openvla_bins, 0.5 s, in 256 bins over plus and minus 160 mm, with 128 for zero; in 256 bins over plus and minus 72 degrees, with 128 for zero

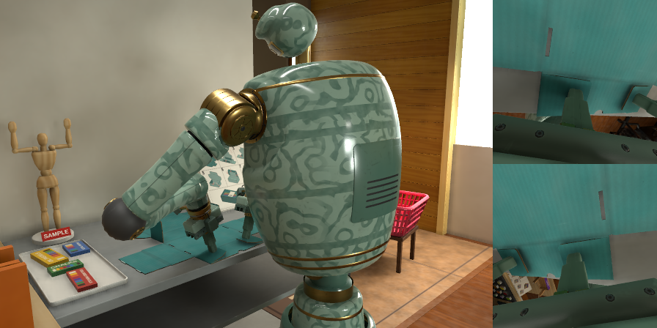R 0 231 1315, -20 98 -5, 67 17 72, 0. L -102 252 1215, 24 89 40, 66 -45 61, 0. Base. Camera 1209, -2 -98 -18

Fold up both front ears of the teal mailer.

132 119 131 129 128 127 0 124 122 122 127 128 129 0 128 128 128
